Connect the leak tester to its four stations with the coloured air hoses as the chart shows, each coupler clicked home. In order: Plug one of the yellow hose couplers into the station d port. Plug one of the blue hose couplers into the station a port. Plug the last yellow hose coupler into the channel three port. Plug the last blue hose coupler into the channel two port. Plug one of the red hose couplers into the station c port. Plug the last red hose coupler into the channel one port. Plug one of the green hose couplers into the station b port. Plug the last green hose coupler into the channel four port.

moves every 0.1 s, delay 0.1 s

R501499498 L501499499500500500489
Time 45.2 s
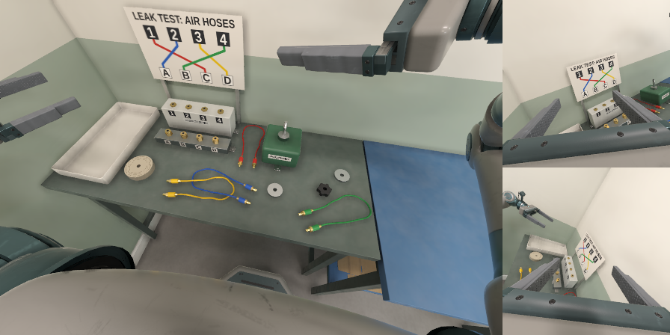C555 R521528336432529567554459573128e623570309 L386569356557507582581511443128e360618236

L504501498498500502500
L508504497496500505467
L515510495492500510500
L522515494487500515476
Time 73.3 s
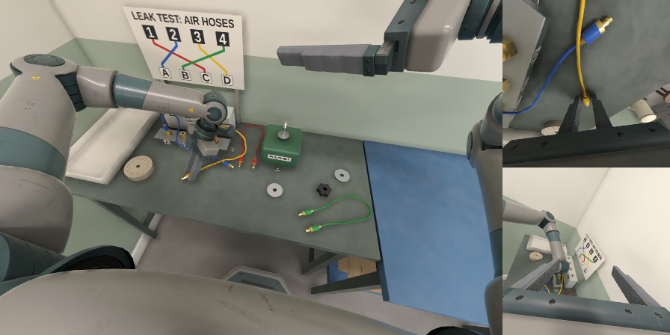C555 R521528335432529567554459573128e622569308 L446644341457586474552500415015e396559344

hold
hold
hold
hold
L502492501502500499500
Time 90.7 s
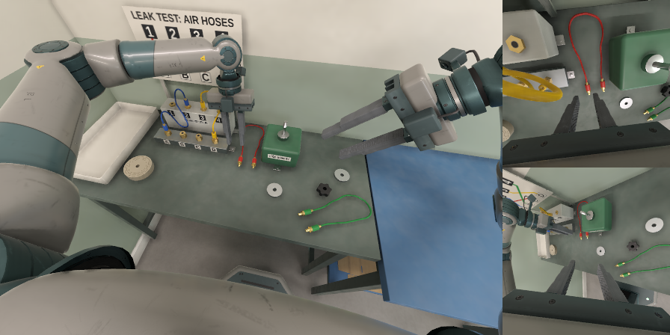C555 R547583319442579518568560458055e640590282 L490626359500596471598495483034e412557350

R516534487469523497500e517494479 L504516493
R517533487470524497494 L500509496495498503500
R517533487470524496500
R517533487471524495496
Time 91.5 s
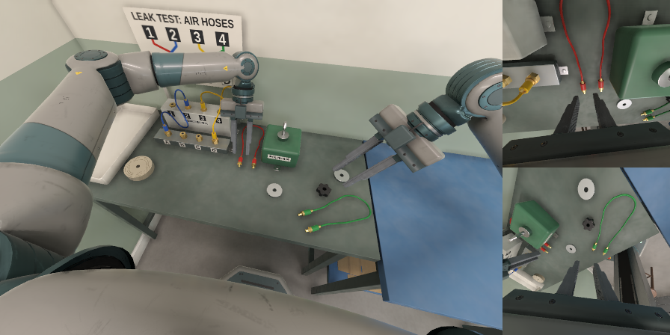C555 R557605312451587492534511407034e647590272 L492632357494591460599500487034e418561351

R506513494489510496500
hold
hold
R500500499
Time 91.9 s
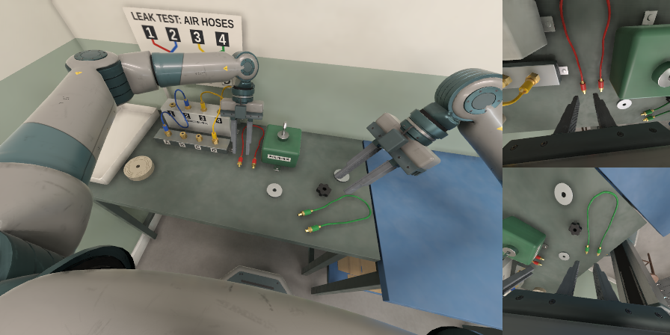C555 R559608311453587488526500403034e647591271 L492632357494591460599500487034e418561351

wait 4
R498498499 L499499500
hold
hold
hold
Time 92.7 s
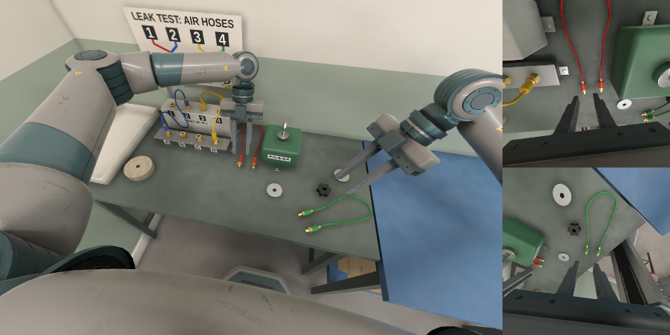C555 R559608311453587488526500403034e647591272 L492632357494591460599500487034e418561351

hold
L498506502503501500500
L497514504506502499500
L496525504507503499500
L495532501507503499500
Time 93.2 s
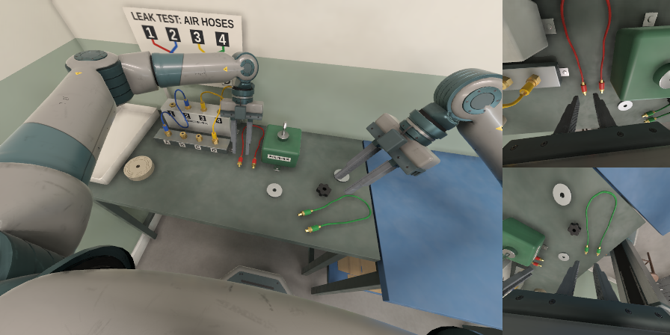C555 R559608311453587488526500403034e647591272 L492634358494593463599500486034e417562351

L496532497
L497527495
L499517495
hold
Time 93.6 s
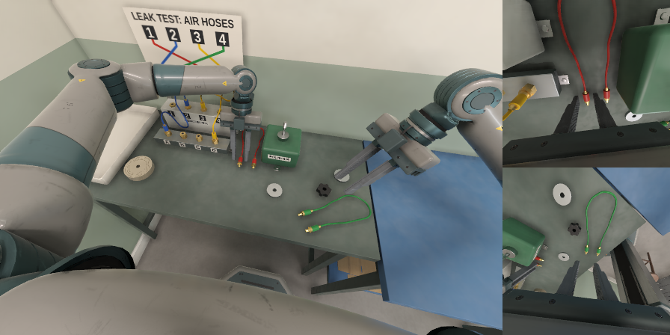C555 R559608311453587488526500403034e647591272 L491644357494594467599501484034e416566350

hold
L499500498500500499466
L499500499
hold
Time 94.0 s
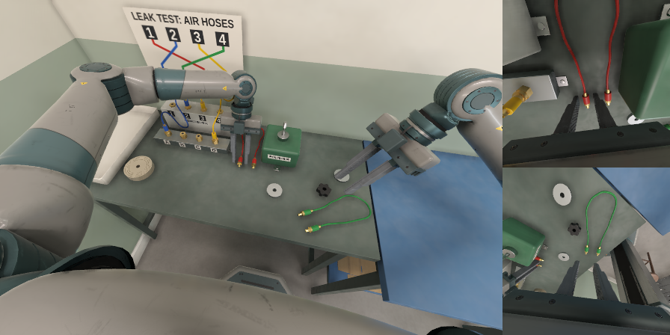C555 R559608311453587488526500403034e647591272 L491645357494594468599500484018e415567350

hold
hold
hold
L499490501502499501500
L499480503503499502500
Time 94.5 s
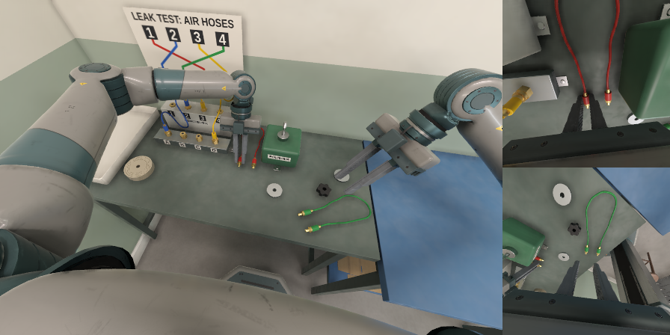C555 R559608311453587488526500403034e647591272 L491645357495594468599500484015e415567350

L499462504505497503500
L500447504506494504500
L502434500506488506500
L506426496506483508500
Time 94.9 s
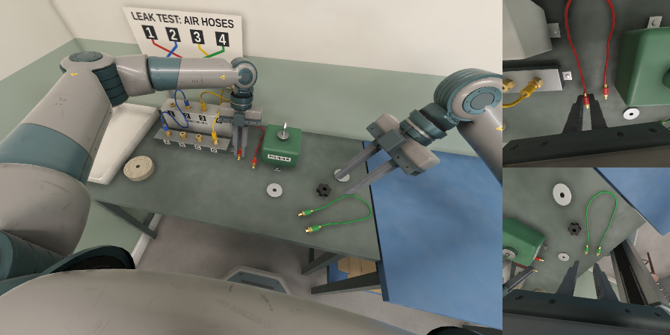C555 R559608311453587488526500403034e647591272 L491631359493596473599504490015e415558351

L509421490504479510500e516449504
L512419486503476511500
L514419484503474512500
L514420483503473512500
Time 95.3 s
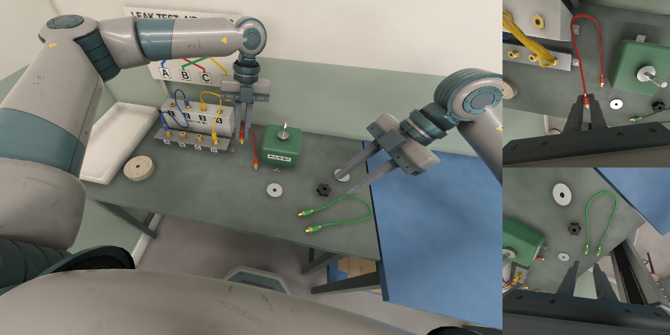C555 R559608311453587488526500403034e647591272 L494607355489596475598515514015e419542351

L514420482504472512500e526435494
L514420482504472511500e524430489
L513419481505472511500e525424483
L513419480505473511500e526422477
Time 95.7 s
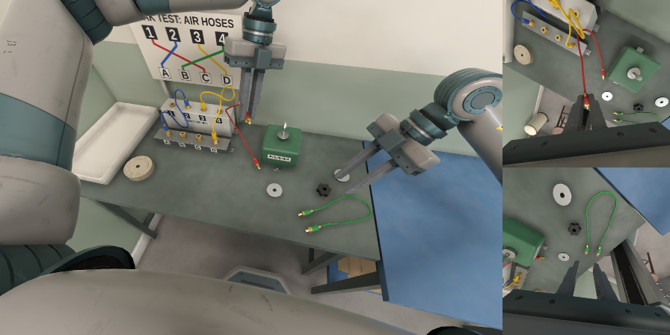C555 R559608311453587488526500403034e647591272 L499582350484596476587525543015e426521349

L511420478506473512500e526425473
L510421475506473512500e527421465
L507422472508474513500e526424460
L503423468509475514500e526421449
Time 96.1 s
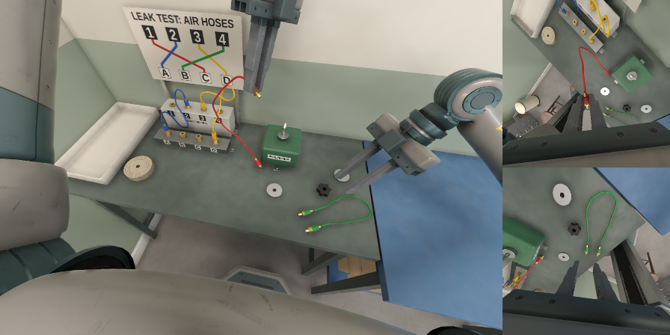C555 R559608311453587488526500403034e647591272 L502558343479595477567532567015e434496339

L498427462511477514500e523426445
L492432455513479515500
L482444447515483516500
L472459442517489517500
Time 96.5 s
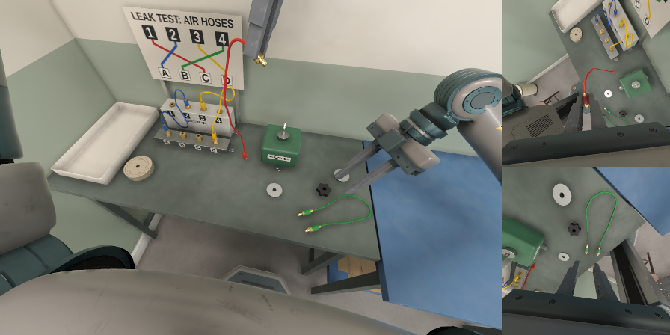C555 R559608311453587488526500403034e647591272 L501537331469594483544530585015e439474321

R499499499 L460484447519497516500e495452439
L452508458521505515500e489461445
L450533480521513513500e486476463
L452550502520518510500e486492486
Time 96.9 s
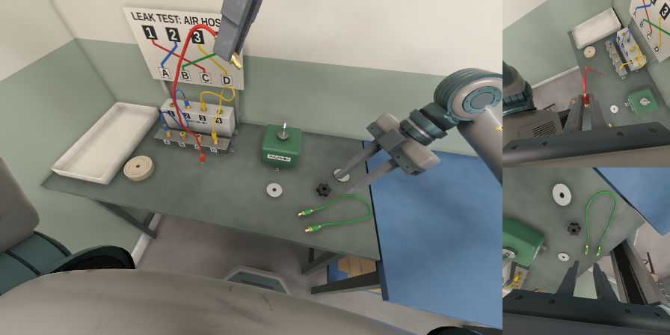C555 R559608311453587488526500403034e647591272 L488536318454589504541517590015e436461305

L458560522517520508500
L464565534515521506500
L469565540514521506500
L472564542513521506500
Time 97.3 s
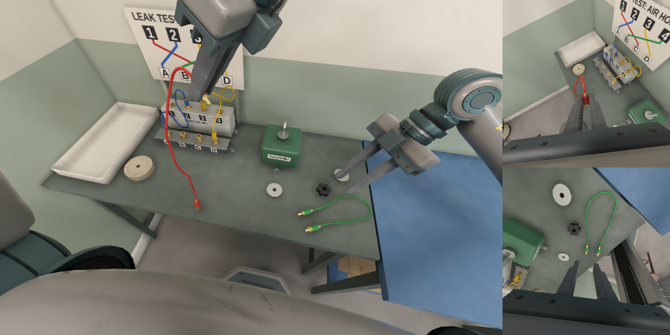C555 R559608311453587488526500403034e647591272 L477555326450582530558506581015e433463307

L475563543513520506500e505531541
L477563545512520506500
L478563546512519507500
L478564547512519508500
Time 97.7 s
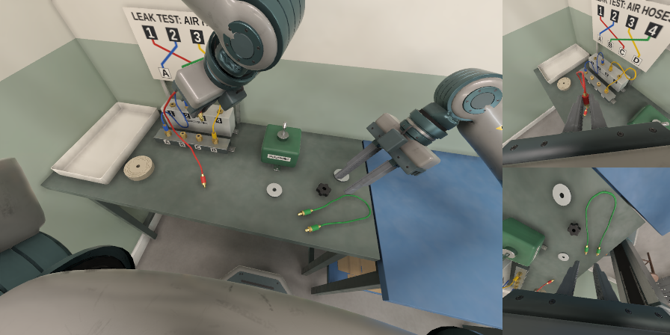C555 R559608311453587488526500403034e647591272 L469575340453573550574501568015e436473320

L478563546512518509500e517555551
L479562546512518509500e503577560
L479562546513517510500e495590562
L478562546514516510500e486601559
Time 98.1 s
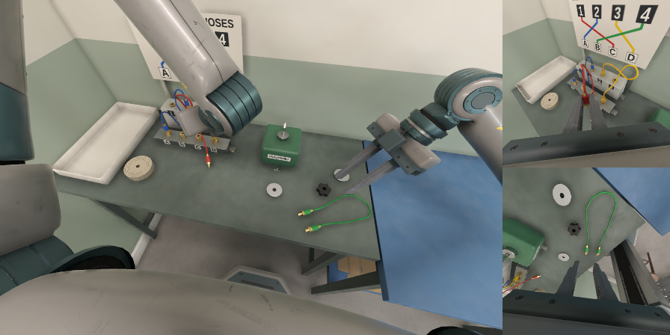C555 R559608311453587488526500403034e647590272 L463594355457561567585502553015e438493337

L476562547515514511500e480606550
L476559547516511510500e477603538
L476555545517508508500e474597527
L477548541517505506500e476585517
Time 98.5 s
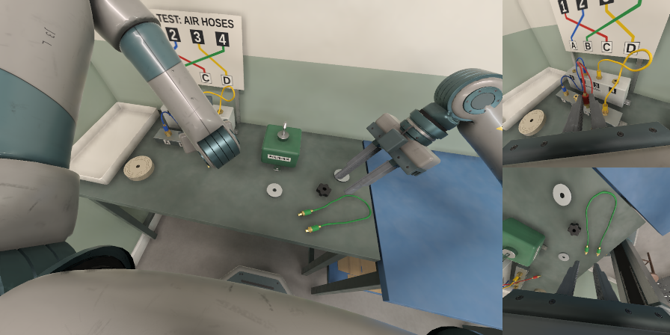C555 R559608311453587488526500403034e647590271 L456613370461546580591504542015e433524350

L480538534515503504500e482565510
L484527526512501502500e484548505
L489516517508500501500e490529502
Le494517500
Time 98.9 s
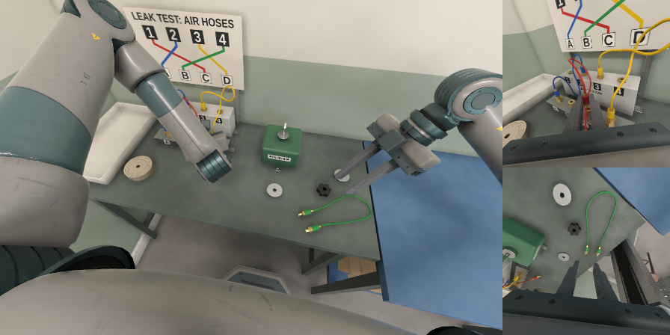C555 R559608310453587488526500403034e647591271 L451624379462533586592501540015e427541353

hold
L499500500501500500500
hold
hold
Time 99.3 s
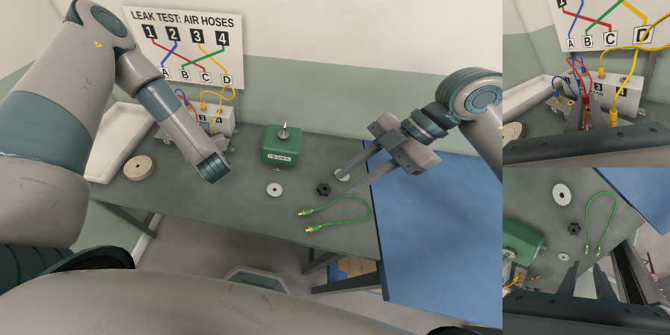C555 R559607311453587488526500403034e647590272 L451624380462531587592500540015e426542353

R499499499 L499499499
L499500499
L498505499
L497510499
L497515500
L498517500
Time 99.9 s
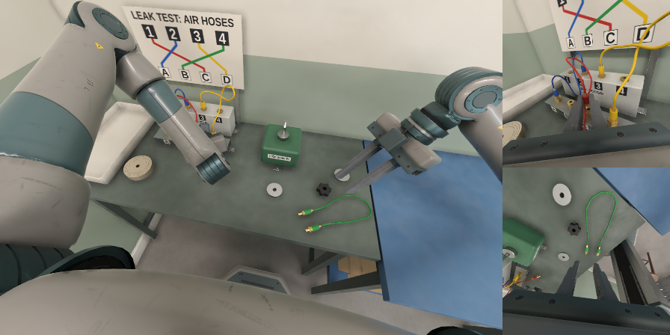C555 R559607311453587488526500403034e647590272 L450626380462531587592500540015e426545353

L499518499499500499500
L499520499
L499520499495501498500
L499519499493501497500
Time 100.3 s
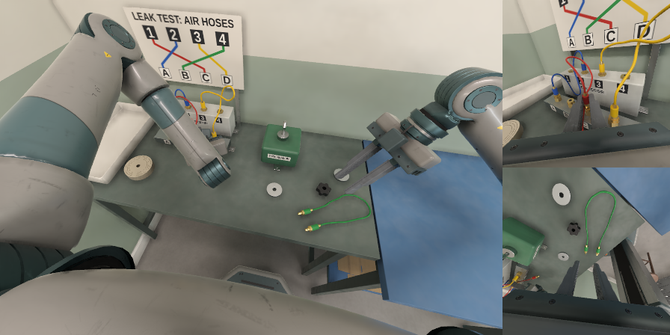C555 R559607311453587488526501403034e647591273 L450627382461527588591500541015e427548355

L499517499492501497500
L498514499
L498513498493500497500
hold
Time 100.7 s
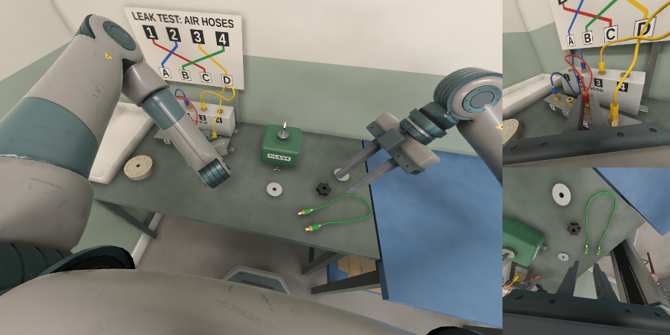C555 R559608311453587488526500403034e647591273 L450628381461529588592500540015e427548355

hold
hold
L499513498496501498500
L499513497499501499500
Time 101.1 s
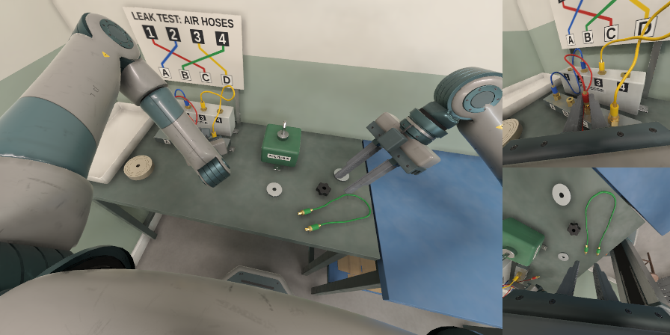C555 R559607311453587488526500403034e647591273 L450628381462530587591500540015e426547354

L499512498500501499500
L499512498500500499500
hold
hold
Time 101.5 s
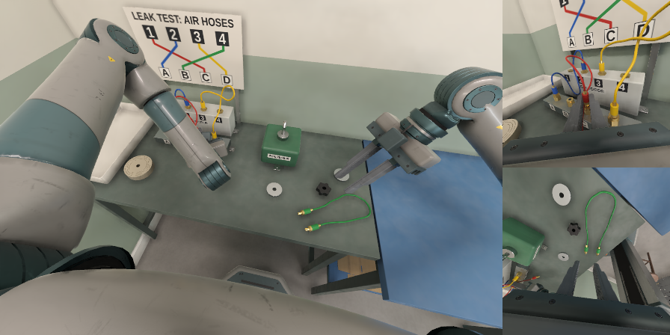C555 R559607311453587488526500403034e647590273 L450628381461526589592499540015e428550355

hold
hold
L499500499e500487500
L499491499495501499500
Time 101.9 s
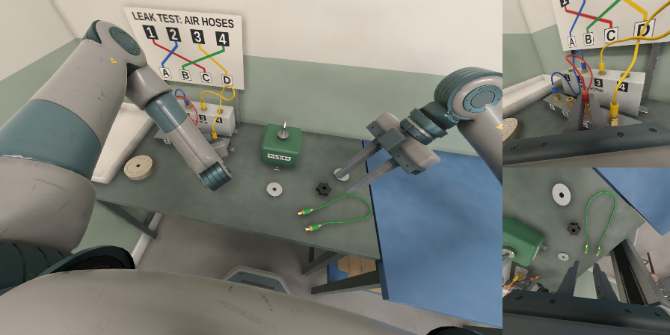C555 R559607311453587488526500403034e647591273 L450629381461526589591499541015e428550355

L499486501493501498500
L500483503493500498500e483473496
L499486502495500499500e485483496
hold
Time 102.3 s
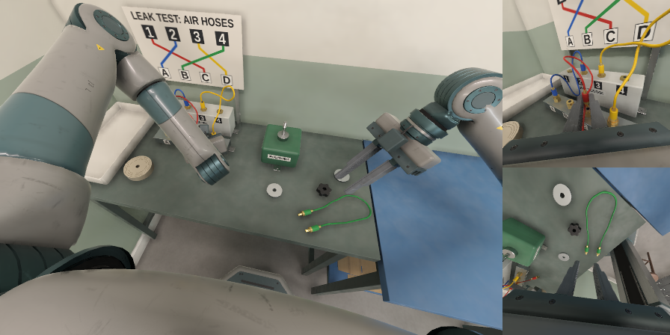C555 R559608311453587488526500403034e647590272 L450625381462534586592500540015e425542353

hold
hold
hold
hold
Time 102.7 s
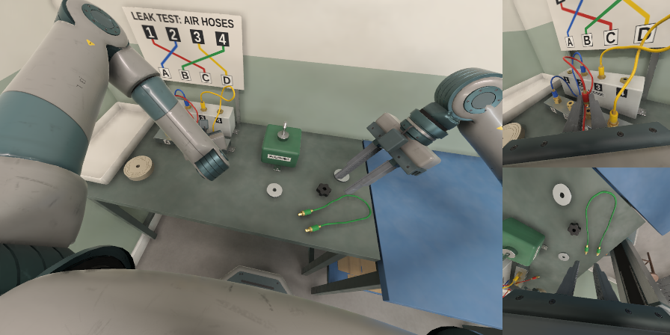C555 R559608311453587488526500403034e647590272 L450625381462534586592501540015e424542352

hold
hold
L500504499503501501500
L501508498506502502500
L501510498
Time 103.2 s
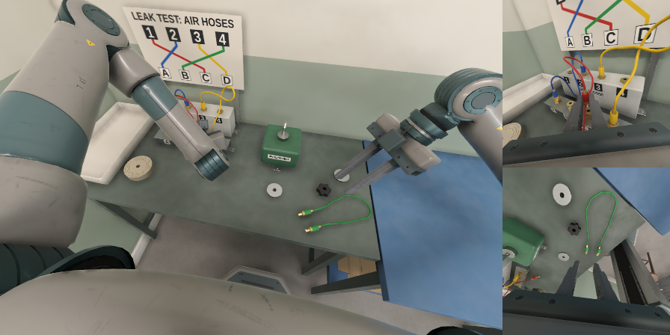C555 R559608311453587488526500403034e647591272 L450625381463533587592500540015e425544353

L499509498504503501500
L494506498500501500500
L487503498497500499500
L482501499495498498500e470496494
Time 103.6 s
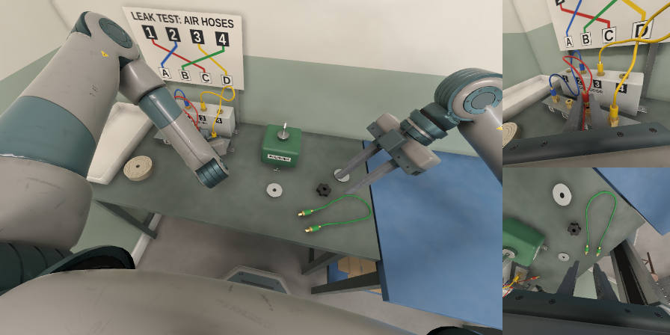C555 R559608310453587488526500403034e647590272 L450628381464530589593500538015e425547353

L480500499495497497500e461499492
L484499499496498498500e468503492
L491498499
L503496499501501500500
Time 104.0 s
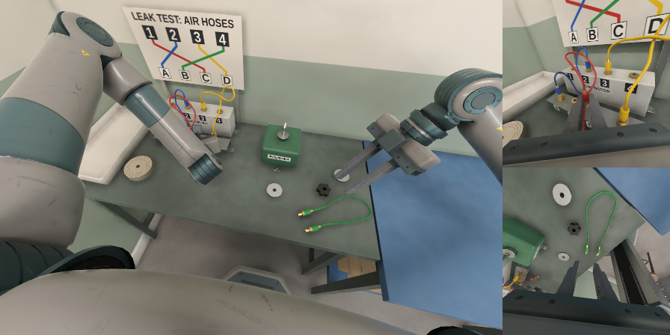C555 R559608311453587488526500403034e647591272 L445628381463535586592500540015e415547351

L512495500504502501500
L518497500505503502500e528503507
L518499500506503503500e536503508
L514500499e531499507
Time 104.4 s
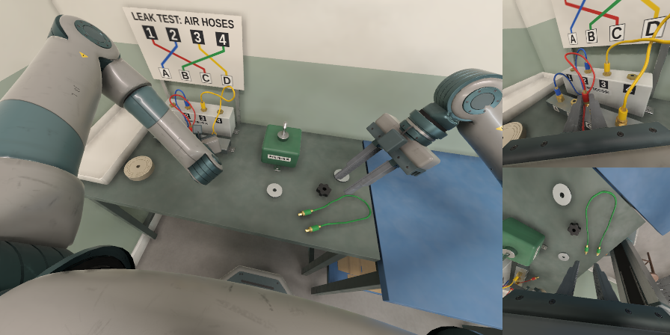C555 R559608311453587488526500403034e647591272 L448628381464532588593500538015e421548352

hold
hold
hold
hold
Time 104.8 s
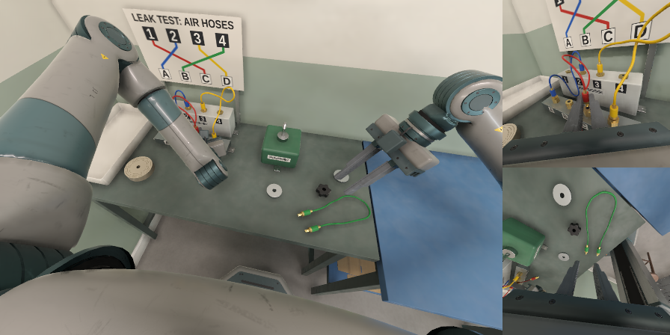C555 R559609311453587488526500403034e647591271 L451628381465529589593500537015e425548353

hold
hold
L500502499
L500504499
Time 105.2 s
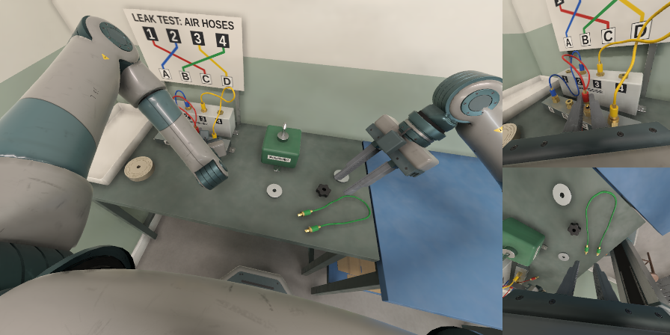C555 R559609311453587488526500403034e647591271 L451628381465529589593500537015e425548353

L500506499
L499506499
L499506499
L499506499
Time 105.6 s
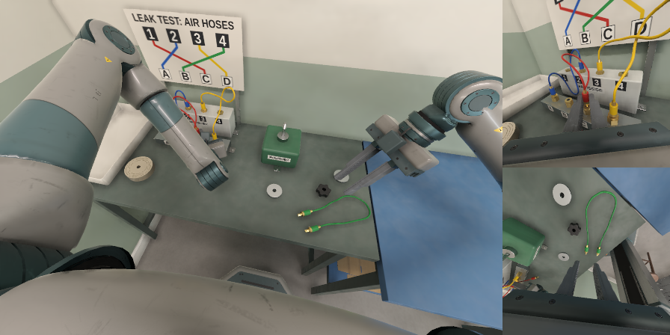C555 R559609311453587488526500403034e647591271 L451630381465529589593500537015e426550353

L500506499
L500507499
hold
hold
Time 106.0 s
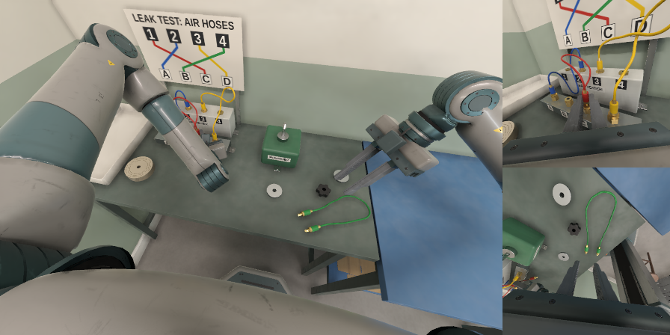C555 R559609311453587488526500403034e647591271 L451632381464528589593500537015e426552354

hold
L500501499
L500500499499500499510
L500500499499500499506
hold
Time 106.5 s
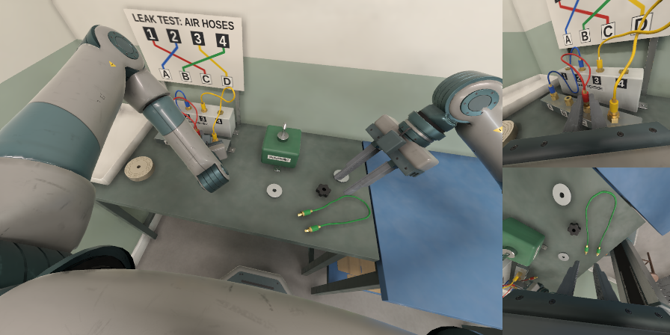C555 R559609311453587488526500403034e647591271 L451632381464528589593500537025e426552354

hold
hold
L499497499497500499500
L499495499494500498500
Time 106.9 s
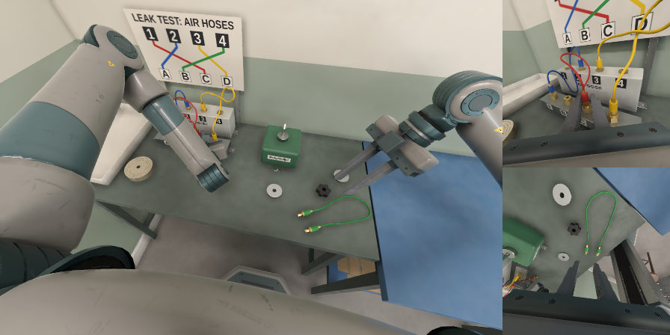C555 R559609311453587488526500403034e647591271 L451632381465528589593500537021e426551353

L499494499492500497500
L499493498492500496500e479482496
L499494498494500497500e482489496
L500496498496500498500
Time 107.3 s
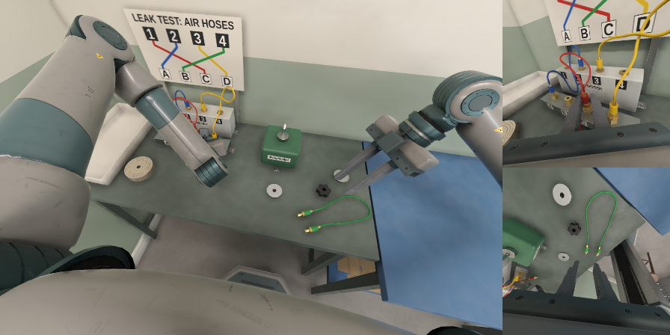C555 R559609311453587488526500403034e647591271 L451631381465536586593500537021e421547352

hold
hold
hold
L500499499500500500479
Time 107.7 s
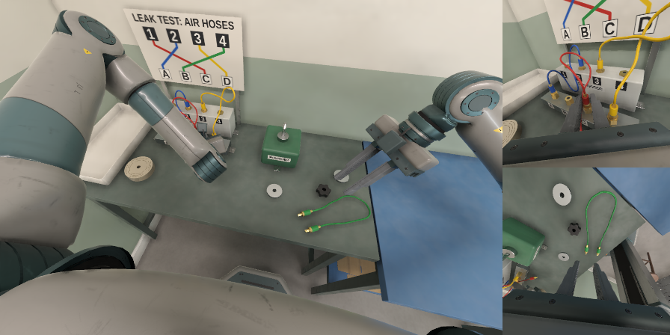C555 R559609311453587488526500403034e647591271 L451630380466539586593500537021e419546352

hold
hold
hold
hold
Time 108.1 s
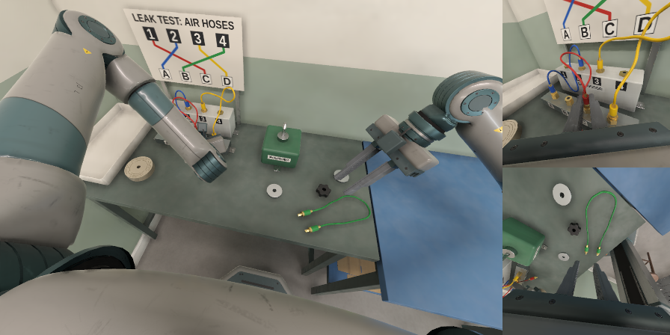C555 R559609311453587488526500403034e647591271 L451630380466539586593500537015e419546352

hold
L499500499
L499503499
L499507499499500499500
L500512499498500499500
L500516499
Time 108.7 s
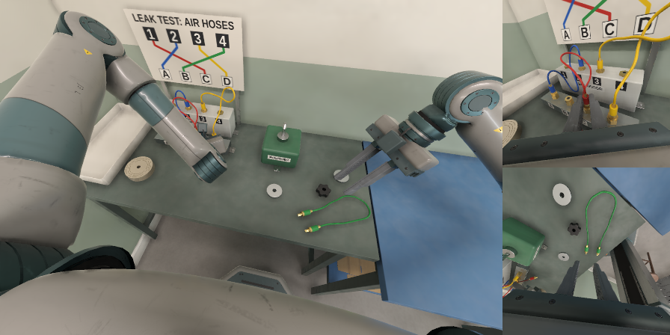C555 R559609311453587488526500403034e647591272 L451630381466538586593500537015e419547352

L500516499496501498500
L500514499495501498500
hold
L500512498
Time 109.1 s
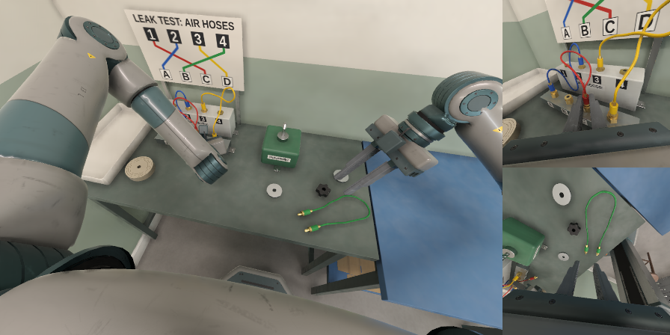C555 R559609311453587488526500403034e647591272 L451631381465538586593500538015e419548353

hold
hold
L500505498e488503497
L500499498495501498519e480502495
L500498498
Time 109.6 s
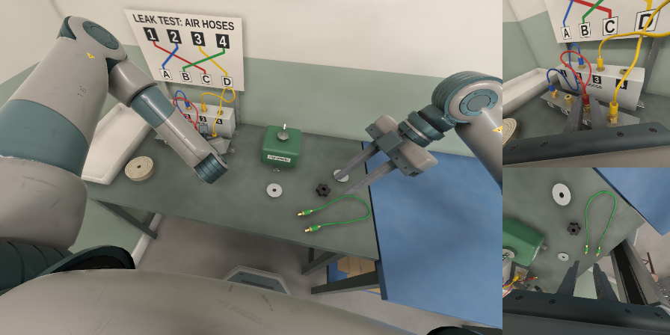C555 R559609311453587488526500403034e647591272 L451631381465539585593500538015e418548352

hold
L499495499
L500495497
L502492493
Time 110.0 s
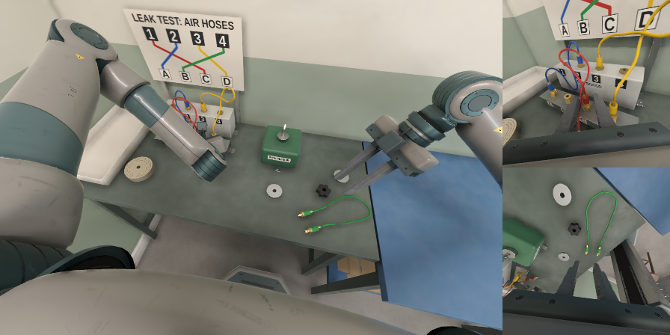C555 R559609311453587488526500403034e647591271 L451631380466542584593500537034e414548351

L504488486
L508479477497500498500
L509472470492500496500
L507471470484499493500
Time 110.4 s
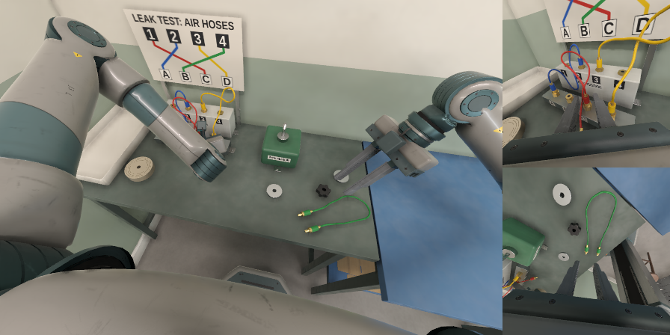C555 R559609310453587488526500403034e647591271 L453627376467544584593500537034e414546351

L503476474476499490500e459458481
L500483481470499488500e445455473
L497489487467500486500e437459465
L496492491467500485500e435468462
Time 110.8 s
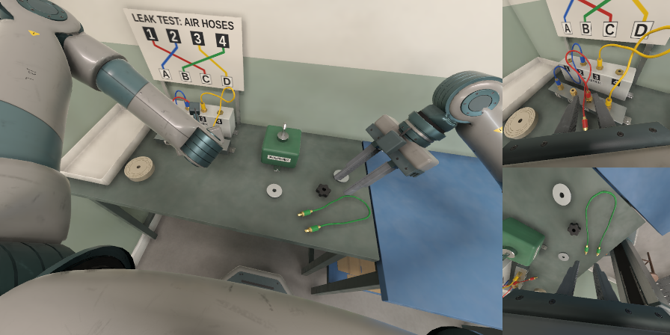C555 R559609311453587488526500403034e647591271 L453620369471566570593501538034e400533344

L496495494467499484500e442479463
L497496495466499484500e449488466
L497498495466499484500e458495471
L497500495466500484500
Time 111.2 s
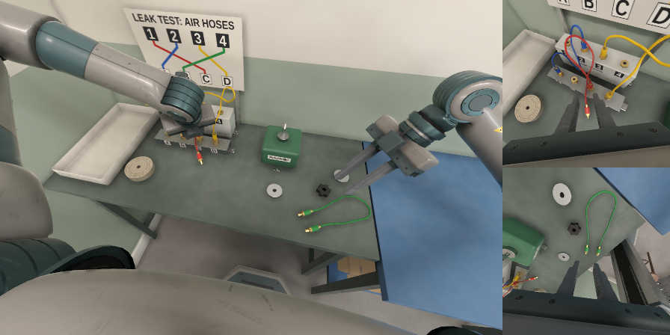C555 R559609311453587488526500403034e647591271 L452619367482590541592501539034e384527334

L498503494467499485500
L499508494470499485500
L500512493473499487500
L501516494478500490500
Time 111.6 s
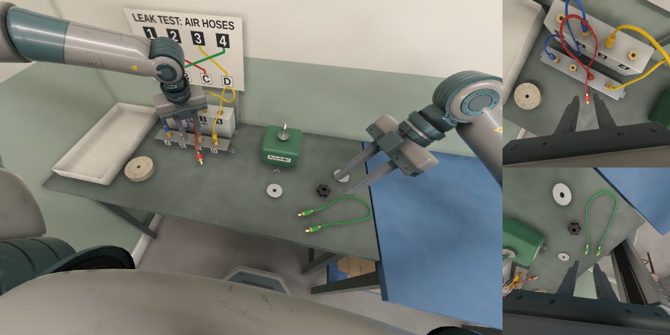C555 R559609311453587488526500403034e647591271 L451621365497600507592500540034e377531330

L501517494483500493500
L501513496490500495500
L500508497
hold
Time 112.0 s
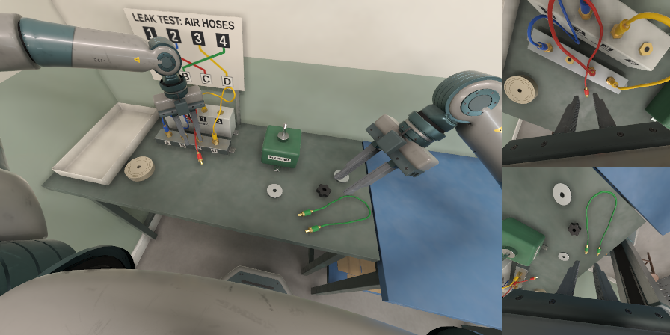C555 R559609311453587488526500403034e647591271 L452626364505599489592500540034e377535330

hold
hold
hold
L501505498
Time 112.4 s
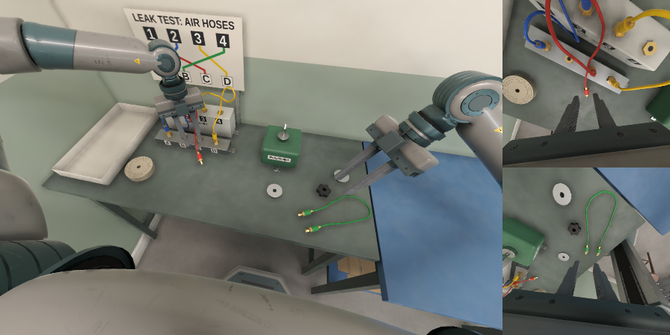C555 R559609311453587488526500403034e647591271 L451626364506599488592499540034e377535330

L501512497500501501500
L502522495
L503530494501502501500e508511508
L503536493e508512508
